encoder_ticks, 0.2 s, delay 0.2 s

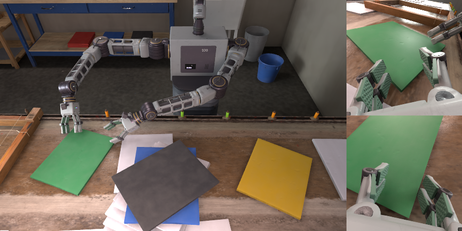R joints 88 100 -93 90 -72 44 -4, 560 -690 43, 69 9 -72, -14 -96 -26, 70. L joints 78 -21 -88 48 74 -21 -153, 599 -465 60, 34 -85 -40, -79 -48 37, 69. Torso joints 150. Camera 1432 -109 1000, -72 -3 -69, -3 100 -1
3055,3187,991,3077,1223,2545,2005,70,2934,1804,1051,2595,2889,1813,304,69,150

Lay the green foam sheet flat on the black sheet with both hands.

3055,3187,991,3077,1224,2545,2005,70,2925,1802,1051,2585,2899,1818,285,69,150
